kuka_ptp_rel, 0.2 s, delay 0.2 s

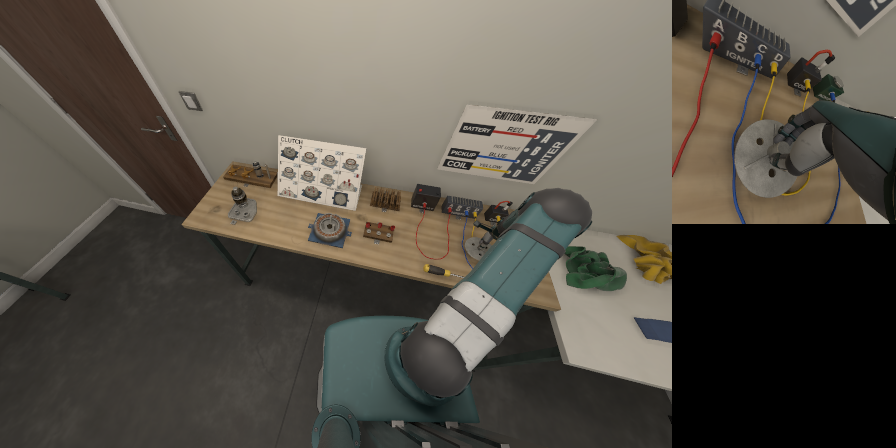R joints 46 61 84 7 0, 510 -439 55, -11 11 -99, 69 -71 -16, 16, tips 14 34 124, 24 62 125, 7 67 125. Torso joints 783. Base. Head 1 54. Camera 14 173 876, 59 1 -81, 2 -100 0

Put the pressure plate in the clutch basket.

PTP_REL {A1 -2.13, A2 -5.33, A3 5.14, A4 0.06, A5 -0.14}
GRIP(0.3)
SET_thumb({thumb_x 1.1, thumb_y 4.6, thumb_z -2.0})
SET_index({index_x -0.3, index_y -1.4, index_z -0.3})
SET_middle({middle_x -0.7, middle_y -3.3, middle_z -1.5})
